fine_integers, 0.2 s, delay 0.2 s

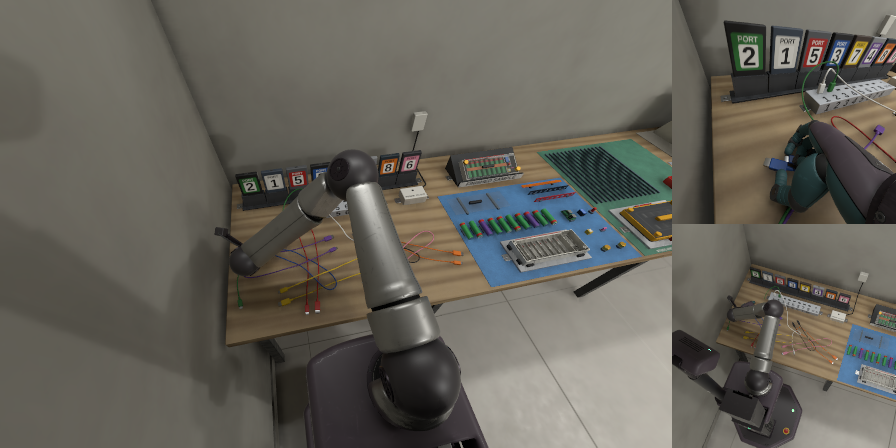R 548 300 0, 31 35 -88, 74 -67 0, 13, tips 17 28 107, 17 67 108, 6 44 74, -10 40 66, -21 39 59. Base. Camera 16 140 762, 60 -12 -79, -19 -98 0
54802,30017,-38,-26270,-11569,-6521,1257,1737,2767,10656,1729,6660,10766,626,4389,7429,-985,3986,6581,-2107,3893,5944,0,0,0

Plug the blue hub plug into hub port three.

54406,30138,-516,-26268,-11578,-6516,1240,1722,2721,10656,1716,6655,10753,624,4398,7448,-988,3987,6586,-2079,3892,5946,-11,-10,1
